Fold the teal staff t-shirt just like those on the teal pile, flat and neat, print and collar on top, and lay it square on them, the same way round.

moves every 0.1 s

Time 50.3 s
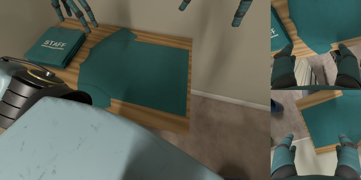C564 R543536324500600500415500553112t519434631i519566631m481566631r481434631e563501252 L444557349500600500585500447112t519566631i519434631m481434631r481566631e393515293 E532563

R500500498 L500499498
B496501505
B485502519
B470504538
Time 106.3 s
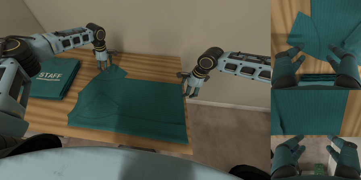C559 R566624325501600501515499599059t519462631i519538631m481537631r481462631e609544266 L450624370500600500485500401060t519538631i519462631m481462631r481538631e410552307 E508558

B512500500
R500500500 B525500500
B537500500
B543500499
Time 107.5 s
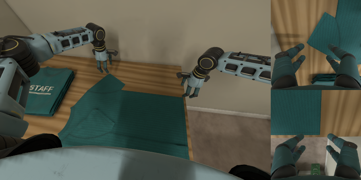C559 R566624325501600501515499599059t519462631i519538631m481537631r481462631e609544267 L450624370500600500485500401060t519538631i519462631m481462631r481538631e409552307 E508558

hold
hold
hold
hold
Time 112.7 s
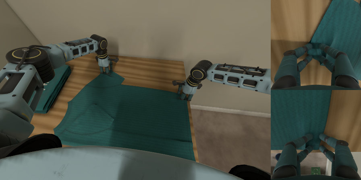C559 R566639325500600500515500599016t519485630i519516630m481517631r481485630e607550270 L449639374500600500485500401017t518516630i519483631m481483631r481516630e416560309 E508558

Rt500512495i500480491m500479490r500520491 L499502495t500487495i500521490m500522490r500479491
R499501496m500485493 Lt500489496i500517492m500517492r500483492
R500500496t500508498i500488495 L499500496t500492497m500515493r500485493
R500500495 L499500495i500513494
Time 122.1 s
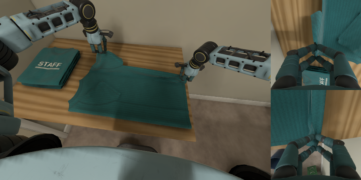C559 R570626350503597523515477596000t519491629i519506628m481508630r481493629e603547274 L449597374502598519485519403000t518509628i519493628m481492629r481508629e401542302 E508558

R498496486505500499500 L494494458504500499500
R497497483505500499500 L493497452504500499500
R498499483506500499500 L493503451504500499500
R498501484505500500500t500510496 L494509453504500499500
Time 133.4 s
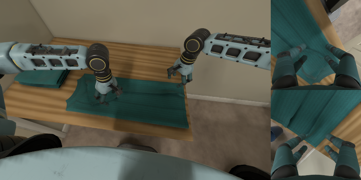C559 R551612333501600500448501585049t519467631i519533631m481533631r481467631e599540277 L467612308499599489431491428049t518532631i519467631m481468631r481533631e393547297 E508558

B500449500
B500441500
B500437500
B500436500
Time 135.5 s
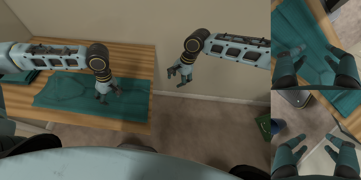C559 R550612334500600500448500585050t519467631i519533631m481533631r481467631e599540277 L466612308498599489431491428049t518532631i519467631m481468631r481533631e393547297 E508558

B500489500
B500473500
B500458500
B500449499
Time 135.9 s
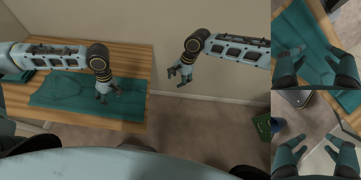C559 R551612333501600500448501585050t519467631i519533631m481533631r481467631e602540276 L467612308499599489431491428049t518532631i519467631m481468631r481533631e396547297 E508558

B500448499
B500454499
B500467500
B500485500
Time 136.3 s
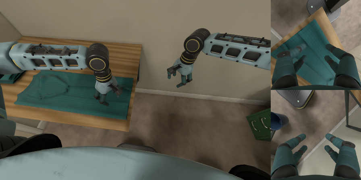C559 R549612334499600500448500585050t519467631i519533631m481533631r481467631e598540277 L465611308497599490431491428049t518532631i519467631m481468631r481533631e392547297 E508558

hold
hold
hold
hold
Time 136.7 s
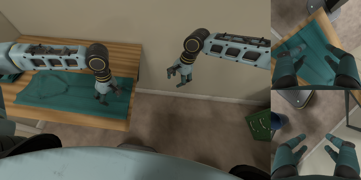C559 R550612333500600500448500585050t519467631i519533631m481533631r481467631e600540277 L466612308498599489431491428049t518532631i519467631m481468631r481533631e394547296 E508558

hold
hold
hold
hold
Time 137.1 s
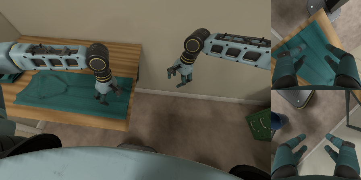C559 R550612334500600500448500585050t519467631i519533631m481533631r481467631e598540277 L465612308498599489431491428049t518532631i519467631m481468631r481533631e392547297 E508558

hold
hold
hold
R492501501501498502500i500501500m500501500r500499500 L504500498500503502500t500501500i500499500m500499500r500501500
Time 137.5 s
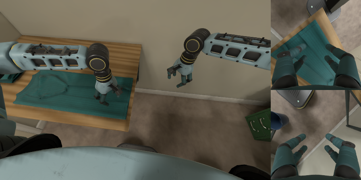C559 R550612334500600500448500585050t519467631i519533631m481533631r481467631e599540277 L466612308498599489431491428049t518532631i519467631m481468631r481533631e393547297 E508558

R484502503502495503500t500499500m500502500r500498500 L508501496499505503500t500502500i500498500m500498500r500502500
R475503506503493505500 L512502495499508505500
R470504507504491506500t500498500i500502500m500502500r500498500 L514504495498510506500t500502500i500498500m500498500r500502500
R466506508505489507500 L516505494498512507500
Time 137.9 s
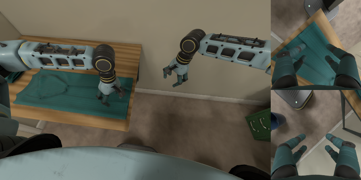C559 R545613335497600502444497583051t519466631i519533631m481534631r481466631e597542279 L468612307494599489428488432052t518534631i519466631m481466631r481534631e398546301 E508558

R463507508506488508500t500498500i500503500m500502500r500498500 L517506493498513508500t500502500i500498500m500498500r500502500
R461508509506487509500i500502500 L518507493498514509500
R459509510507486510500t500498500i500502500m500502500r500498500e485509511 L519508493498516509500t500502500i500498500m500498500r500502500
R459510510507486511500 L519509493498517510500m500498500
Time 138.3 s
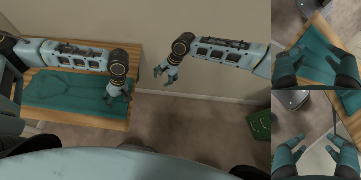C559 R533615338488599506434487574055t519464631i519536631m481535631r481465631e592545282 L473614305483598488420479443055t518536631i519465631m481465631r481535631e409547307 E508558

R459512510507485511500t500498500i500502500m500502500r500498500 L519510493498517510500t500502500i500498500m500497500r500502500
R460513509507485511500i500502500m500502500r500498500 L518512493498517510500i500498500m500498500r500502500
R461514509508484511500t500498500i500503500m500503500r500497500 L517514493498518510500t500502500i500497500m500498500r500503500
R462515509508484512500 L516515493497518511500m500498500
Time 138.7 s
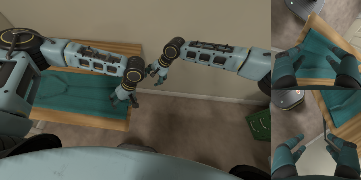C559 R518620342474596511424473560059t519462631i519538631m481537631r481462631e588549286 L479618303469594491413467462059t518538631i519463631m481462631r481538631e422549311 E508558

R464516508508484512500t500498500i500503500m500503500r500497500 L515516493497518511500t500502500i500497500m500498500r500503500
R467517507508484512500i500502500r500498500 L514517494498518511500i500498500m500498500
R469518506508484511500t500498500i500502500m500502500r500498500 L512518494498518510500t500502500i500498500m500498500r500502500
R472518506508485511500 L510519495498518510500m500498500
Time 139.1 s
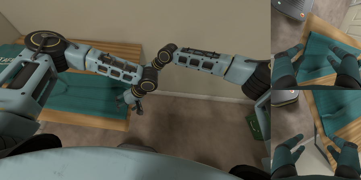C559 R507625345460591512420459543063t519460631i519540631m481540631r481460631e583557287 L483624302456589495413456481063t518540631i519460631m481460631r481540631e435552312 E508558

R475518505507485511500t500498500i500502500m500502500r500498500 L509519495498517510500t500502500i500498500m500498500r500502500e536509498
R478518504507486510500 L507520496498516509500m500498500e533510497
R481517503506487510500t500498500i500502500m500502500r500498500 L506519496498515509500t500502500i500498500m500498500r500502500e530510496
R484517503506488509500 L505518497498514508500e524509496
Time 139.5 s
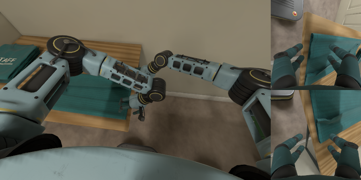C559 R499631347448585511419447526067t519458631i519541631m481541631r481459631e579564288 L486630301446584502416446497067t518542631i519459631m481459631r481541631e446555312 E508558

R485515502505489508500 L504517497498512507500i500498500m500498500
R488514502505491507500t500499500i500501500m500501500r500499500 L503515498499511506500r500501500
R490512501504492505500 L502513498499509505500i500499500m500499500
R494508500503495504500 L501509498
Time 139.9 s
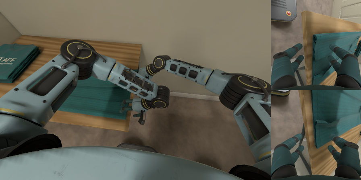C559 R495635348441580509421440515069t519457631i519542631m481542631r481458631e576571287 L487635300440580508421440509069t518542631i519457631m481457631r481542631e453558310 E508558

hold
L500501499500502500500
L500500499500501500500
R499499499
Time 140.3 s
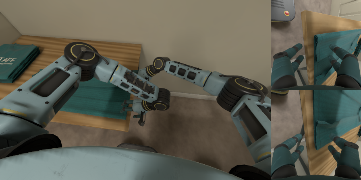C559 R494636348439579509422438512069t519457631i519542631m481542631r481458631e575572287 L487636300439579509422439511069t518542631i519457631m481457631r481542631e454558310 E508558

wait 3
R499499499
hold
hold
R499503499 L499504500
R498508499e494502501 L498508500
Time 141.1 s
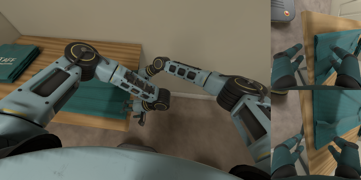C559 R494636348439579509422438512069t519457631i519542631m481542631r481458631e575572287 L487636300439579509422438512069t518542631i519457631m481457631r481542631e454559310 E508558

R498512499 L498512500
R498514500 L498514500
R498514500 L498515500
R498514500 L498514501
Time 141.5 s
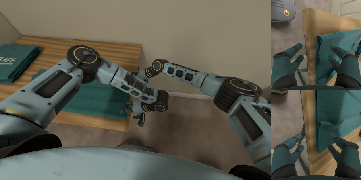C559 R494640348439578509422438512069t519457631i519542631m481542631r481458631e573574287 L487640300439579509422438512069t518542631i519457631m481457631r481543631e454561309 E508558

R499511499 L499511500
R499509499 L499509500
R500506499 L500507499
R500506499 L500506499
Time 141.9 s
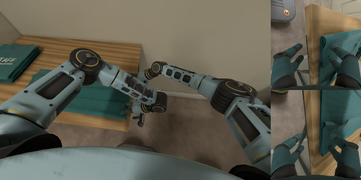C559 R493644349439579509422438512069t519457631i519542631m481542631r481458631e572576286 L486644301439579509422438512069t518542631i519457631m481457631r481543631e455563309 E508558

R500505499 L500506499
R500505499 L500505499
hold
L499502499
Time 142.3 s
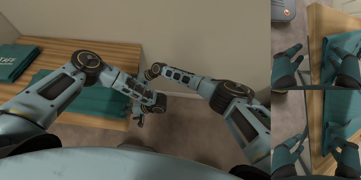C559 R493646349439578509422438512069t519457631i519543631m481543631r481458631e571577286 L487646301439579509422438512070t518543631i519457631m481457631r481543631e455564308 E508558

hold
R499500499 Lt500500501
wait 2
Rm500500501 Lr500499501
hold
R501500499 L501500499t500498500i500504500m500504500r500494501
R503500499m500499500 L503500499t500493500i500511500m500511500r500488500
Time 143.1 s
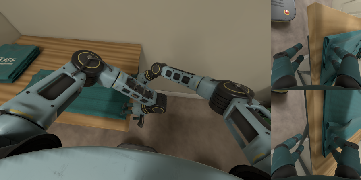C559 R493646349439578509422438512070t519457631i519543631m481544631r481458631e571577286 L486646301439579510422438512071t518544631i519457631m481458631r481544631e455564308 E508558

R505500498 L505501499t500489499i500517498m500517498r500481498
R507500498 L506501499t500489499i500515498m500516498r500481498
R508500498m500498500 L508501498t500490499i500509499m500509499r500484498
R509500498 L510502498r500487499
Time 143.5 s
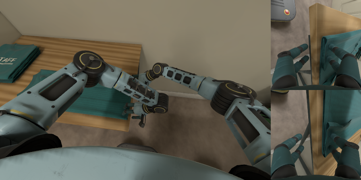C559 R495646349439578509422438512070t519457631i519544631m481544631r481458631e573577286 L488646301438578510423438511050t518539631i519472630m481473630r481538631e457565308 E508558

R510500498 L511503497i500500501m500499501r500489500
R511500498i500498500 L511503497t500494500i500498501m500498501r500491500
R511500498m500498500 L511503497i500497501m500497501r500492500
R510500498 L511503498t500495500i500496500m500497500
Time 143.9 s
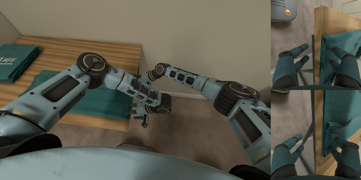C559 R499646348439578509422438512070t519457631i519544631m481544631r481458631e575577285 L491646300438578510423437511049t518538631i519473631m481473631r481538631e460565307 E508558

R510500498i500498501 L511503498t500495500m500497500r500492500
R510500498m500497500 L510503498i500497500m500497500r500493500
R509500498 L510503498t500496500
R509501498 L509503498m500498500
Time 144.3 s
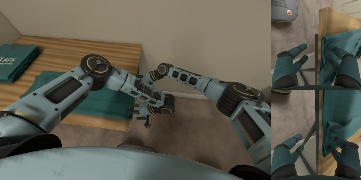C559 R502646348439578509422438512070t519457631i519544632m481543631r481458631e578577284 L495646300438578510423437511054t518539631i519469631m481470631r481539631e462566305 E508558

R508501498i500497500 L508502498i500499500
R506501499 L507502498
R504500499 Li500499500
hold
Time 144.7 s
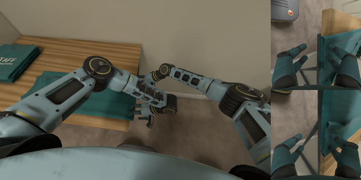C559 R504646347439578509423438512070t519457631i519544632m481543631r481458631e579577283 L497646300438578510423438511055t518540631i519469631m481469631r481540631e464567305 E508558

Ri500496499
hold
Li500499500
Lm500499500
Ri500497500
hold
R499499499 L499501499t500496500i500499500m500499500r500493499
R497498499e498496503 L497500499t500498500i500496500m500496500r500497499
R495496500t500503500i500495500m500496500r500504500 L496498499i500495500m500495500r500498499
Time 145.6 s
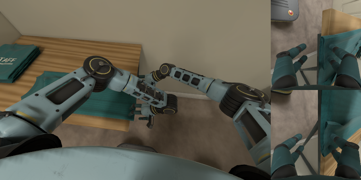C559 R504646347439578509422438512069t519457631i519543631m481543631r481458631e579577283 L497646300438578510423438511056t518539631i519468631m481468631r481539631e464567305 E508558

R494495500t500509500i500486500m500487500r500513500 L494497500t500499500i500495500m500494500r500499500
R493494500t500505500i500495500m500495500r500505500 L493496500t500497500i500505500m500505500r500495500
R493494500t500506500i500491500m500492500r500508500 L493495500t500491499i500516498m500516498r500486499
R493494500i500498500m500498500r500501500 L494494500t500484498i500526495m500526495r500477496
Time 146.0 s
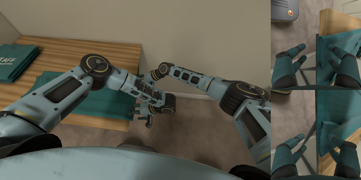C559 R502644347439579509422438512055t519464631i519535631m481536631r481465631e579575284 L495644299439579510422438512051t518536631i519469631m481468631r481535631e462566306 E508558

R493494500t500506500i500491500m500491499r500510499 L494494500t500481497i500528492m500529492r500472494
R494494500t500504500i500498500m500497500r500502500 L494494500t500483496i500523492m500523492r500475493
R494494500t500506500i500491499m500491499r500509499 L494495500t500490499i500511498m500511498r500485497e496493503
R494494500t500503500i500498500m500498500r500501500 L494495500t500496500i500502501m500502501r500493499
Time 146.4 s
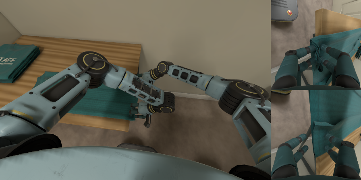C559 R500643348439579509422438512044t519469631i519530631m481530631r481471631e578575285 L493642300439579510422438511005t518517627i519496624m481495624r481514627e460564307 E508558

R494494500t500505499i500491499m500491499r500509499 L493495500t500504502i500490505m500490505r500503502
R494494500t500504500i500498500m500498500r500502500 L493495500t500507503i500483506m500484506r500509504
R494494499t500505499i500492499m500492499r500508499 L493495500t500508503i500482505m500483505r500512504
R494494499t500501501i500501501m500501501r500499501 L494495499m500487503
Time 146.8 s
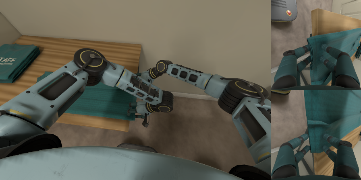C559 R498641348439579509422438512033t519474631i519524630m481524630r481476630e577574285 L492641300439579510422439512023t518522630i519483630m481483630r481519630e458562308 E508558

Rt500503499i500495499m500494499r500505499
Rt500506499i500490498m500490498r500510498
Rt500505499i500492498m500492498r500508498 Lr500501500
Rt500508498i500488496m500488496r500513496 L500500500t500497499i500503499m500504499r500495498
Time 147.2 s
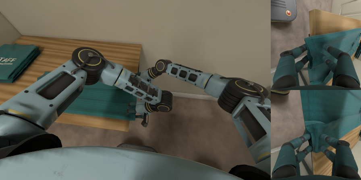C559 R498640348439579509422438512023t519479630i519518629m481518630r481482630e577574286 L491640300439579509422439512032t518524631i519476631m481476631r481524631e458562308 E508558

Rt500508498i500489496m500489496r500512496 Lt500491498i500512497m500513497r500486496
Rt500505499i500494499m500494499r500506499 Lt500497499i500504499m500504499r500495499
Rt500501501i500500501m500499501r500500501 Lt500492498i500512497m500512497r500488497
Ri500503503m500502502 Lt500503501i500496502m500497502r500504502
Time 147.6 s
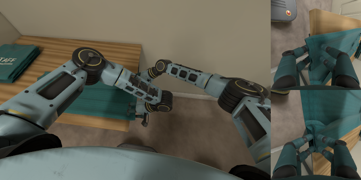C559 R498640348439579509422438512007t519485629i519509627m481510628r481490628e577574286 L491640300439579509422438512019t518519630i519483629m481483629r481516629e458562308 E508558

Rt500498502i500504503m500503502r500497502 Lt500496499i500505499m500506499r500495499
Rt500497502i500506503m500505503r500494503 Lt500491497i500513495m500514495r500487495
Rt500501500i500498500m500498500r500501500 Lt500484494i500522490m500522490r500478490
Rt500507498i500490497m500490497r500510497 Lt500487495i500519491m500519491r500481491
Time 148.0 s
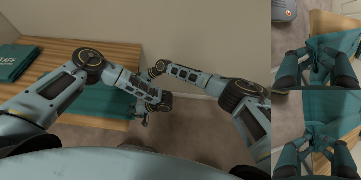C559 R498640348439579509422438512014t519483631i519513630m481513630r481486630e577574286 L491640300439579509422438512001t518510627i519493626m481492627r481509627e458562308 E508558

Rt500514494i500481491m500481491r500519491 Lt500490497i500514494m500516492r500483492
Rt500515493i500479489m500479489r500522489
Rt500512495i500482491m500481490r500520490 Lm500517492
Ri500483491 Lt500489495i500515492m500518491r500482491
Lt500489495i500516492
Rr500520490
Rm500480489
hold
Ri500482490
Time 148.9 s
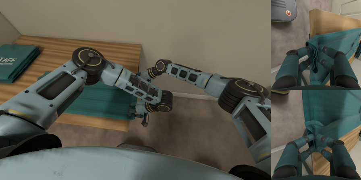C559 R498640348439579509422438512000t519490629i519506628m481508629r481492629e577574286 L491640300439579509422438512001t518510628i519493627m481492629r481508628e458562308 E508558

Rt500512495 Lm500519491
hold
hold
Rr500520489 Lr500481490
hold
L498500499
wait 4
R498495499 L498494499
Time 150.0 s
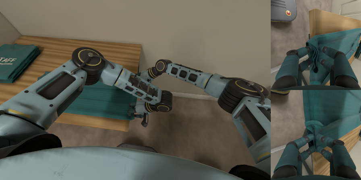C559 R498640348439579509422438512000t519490629i519506628m481508629r481492629e577574286 L491640300439579509422438512001t518510628i519493627m481492629r481509629e457562308 E508558

R496489500500500499500 L496488500500500499500
R494482500 L494482500
R493477500500500498500 L493478500500500498500i500516492
R491473500500500498500 L491474500e488477506
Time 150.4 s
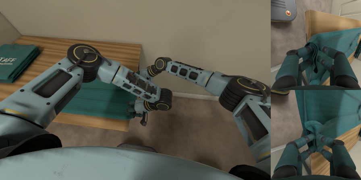C559 R496636348440579509422439512000t519490629i519506628m481508629r481492629e577571286 L489636300440580509421439512001t518510628i519493627m481492629r481509629e455559309 E508558

R490470500500500498500 L490471500500500498500e488469506
R489468501500499498500e494482508 L488469500t500488495e487468505
R488466501500500498500e493481508 L487467500499500498500e484470503
R486465501500500498500e491477508 L486465501e481466501
